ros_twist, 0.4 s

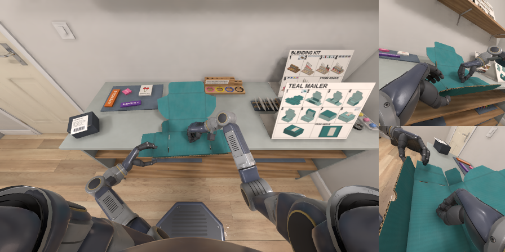R 467 -15 16, -13 17 -98, 43 90 10, 0, tips 16 46 122, 22 51 126, 5 44 121, -12 46 118, -27 53 110. L 369 168 49, 25 -87 -43, -91 -6 -41, 50, tips 15 -15 124, 21 -80 125, 4 -81 125, -12 -81 122, -27 -83 109. Base. Head 0 52. Camera 105 0 608, 62 0 -79, 0 -100 0

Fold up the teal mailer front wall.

right_twist: {linear: {x: 0.000, y: 0.001, z: 0.000}, angular: {x: 0.00, y: 0.00, z: 0.00}}
right_gripper: {position: 0.000}
right_thumb: {thumb_x: 0.000, thumb_y: 0.000, thumb_z: 0.000}
right_index: {index_x: 0.000, index_y: 0.000, index_z: 0.000}
right_middle: {middle_x: 0.000, middle_y: 0.000, middle_z: 0.000}
right_ring: {ring_x: 0.000, ring_y: 0.000, ring_z: 0.000}
right_little: {little_x: 0.000, little_y: 0.000, little_z: 0.000}
left_twist: {linear: {x: 0.127, y: -0.029, z: 0.056}, angular: {x: 0.00, y: 0.04, z: -0.01}}
left_gripper: {position: 0.052}
left_thumb: {thumb_x: 0.000, thumb_y: 0.000, thumb_z: 0.000}
left_index: {index_x: 0.000, index_y: 0.000, index_z: 0.000}
left_middle: {middle_x: 0.000, middle_y: 0.000, middle_z: 0.000}
left_ring: {ring_x: 0.000, ring_y: 0.000, ring_z: 0.000}
left_little: {little_x: 0.000, little_y: 0.000, little_z: 0.000}
cmd_vel: {linear: {x: 0.000, y: 0.000}, angular: {z: 0.000}}
head: {pan: 0.00, tilt: 0.00}
